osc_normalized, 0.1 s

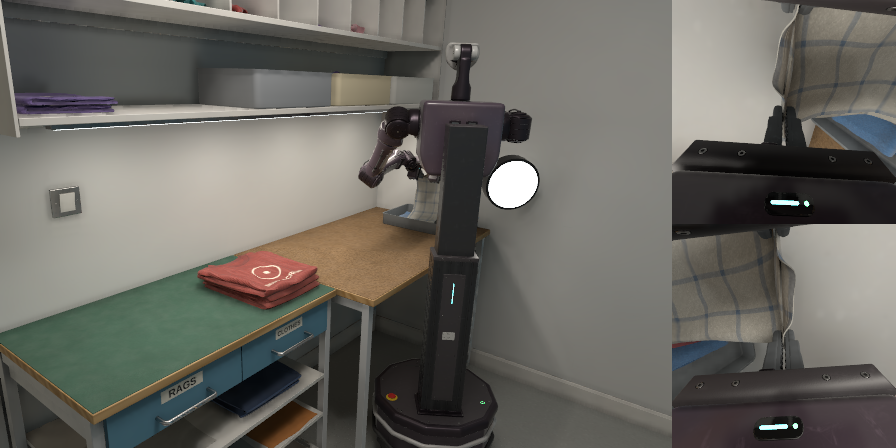R 645 -54 1058, 75 -43 -50, 43 -25 87, 3. L 702 44 1059, 75 -43 -50, -44 25 -87, 4. Base. Camera -1872 362 1517, 96 4 -28, 5 -100 3

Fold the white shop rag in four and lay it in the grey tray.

[0.005, -0.001, -0.004, 0.000, 0.000, 0.000, 0.97, 0.006, 0.000, -0.004, 0.000, 0.000, 0.000, 0.94, 0.000, 0.000, 0.000]
